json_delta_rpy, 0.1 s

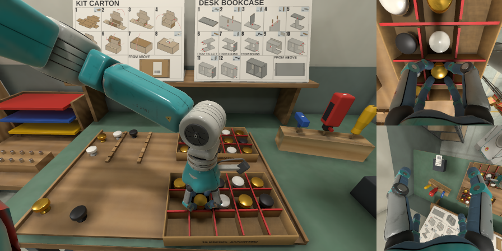R 496 -43 569, 24 -34 -91, 4 94 -34, 126, tips 0 -73 123, 72 0 123, 0 72 123, -72 0 123. L 350 169 48, 1 -2 -100, -13 -99 1, 33, tips 0 23 123, 24 0 123, 0 -23 123, -23 0 123. Base. Head 37 32. Camera 148 54 405, 68 51 -53, 60 -80 0

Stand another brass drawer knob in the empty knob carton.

{"left": {"grip": 0.27}}
